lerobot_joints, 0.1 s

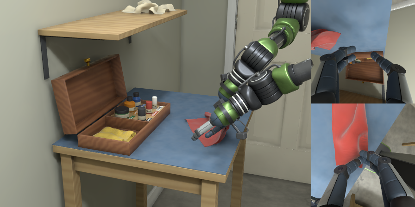R joints -74 -10 92 -36 -68 -140, 242 38 82, 9 -34 -93, -81 -57 13, 0, tips 0 -1 145, 12 0 147, -12 7 149. L joints -11 -42 101 -76 -30 -28, 298 210 87, 63 -29 -72, 43 91 0, 35, tips 0 27 145, 12 -25 147, -12 -25 147. Torso joints 839. Base. Camera 92 1270 559, 30 -90 -33, -95 -31 0
{"right_j1.pos": -74.0, "right_j2.pos": -9.8, "right_j3.pos": 91.8, "right_j4.pos": -35.5, "right_j5.pos": -68.2, "right_j6.pos": -139.7, "right_grip.pos": 0, "right_thumb_x.pos": 0.0, "right_thumb_y.pos": -0.6, "right_thumb_z.pos": 144.6, "right_index_x.pos": 11.5, "right_index_y.pos": 0.4, "right_index_z.pos": 146.6, "right_middle_x.pos": -11.5, "right_middle_y.pos": 7.1, "right_middle_z.pos": 148.6, "left_j1.pos": -10.9, "left_j2.pos": -42.2, "left_j3.pos": 100.9, "left_j4.pos": -76.2, "left_j5.pos": -30.5, "left_j6.pos": -27.8, "left_grip.pos": 28, "left_thumb_x.pos": 0.0, "left_thumb_y.pos": 26.7, "left_thumb_z.pos": 145.4, "left_index_x.pos": 11.5, "left_index_y.pos": -25.5, "left_index_z.pos": 146.6, "left_middle_x.pos": -11.5, "left_middle_y.pos": -25.3, "left_middle_z.pos": 147.0, "t1.pos": 839.0, "forward.pos": 0.0, "left.pos": 0.0, "turn_left.pos": 0.0}

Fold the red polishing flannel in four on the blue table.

{"right_j1.pos": -72.2, "right_j2.pos": -10.6, "right_j3.pos": 95.0, "right_j4.pos": -34.8, "right_j5.pos": -68.8, "right_j6.pos": -140.6, "right_grip.pos": 0, "right_thumb_x.pos": 0.0, "right_thumb_y.pos": 10.8, "right_thumb_z.pos": 138.9, "right_index_x.pos": 11.5, "right_index_y.pos": -10.2, "right_index_z.pos": 142.0, "right_middle_x.pos": -11.5, "right_middle_y.pos": -7.6, "right_middle_z.pos": 142.1, "left_j1.pos": -10.9, "left_j2.pos": -42.2, "left_j3.pos": 100.9, "left_j4.pos": -76.2, "left_j5.pos": -30.5, "left_j6.pos": -27.8, "left_grip.pos": 28, "left_thumb_x.pos": 0.0, "left_thumb_y.pos": 26.1, "left_thumb_z.pos": 145.3, "left_index_x.pos": 11.5, "left_index_y.pos": -25.8, "left_index_z.pos": 146.6, "left_middle_x.pos": -11.5, "left_middle_y.pos": -25.4, "left_middle_z.pos": 146.9, "t1.pos": 839.0, "forward.pos": 0.0, "left.pos": 0.0, "turn_left.pos": 0.0}
